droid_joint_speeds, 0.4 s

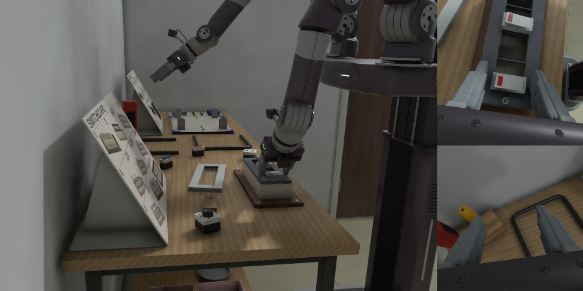R joints 8 30 45 66 25 -13 161, 667 -293 287, 75 -20 -63, -26 -97 -1, 68. L joints 18 37 72 60 61 45 16, 366 144 81, 0 -65 -76, -100 -1 1, 58. Torso joints 827. Base. Camera 662 1102 398, -15 -96 -25, -99 15 2

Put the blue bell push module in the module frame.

[-0.03, 0.04, -0.19, 0.29, 0.55, -0.18, -0.33, 0.27, -0.02, -0.21, 0.01, 0.15, 0.01, 0.02, 0.06, 0.39, 0.000, 0.000, 0.000, 0.000]
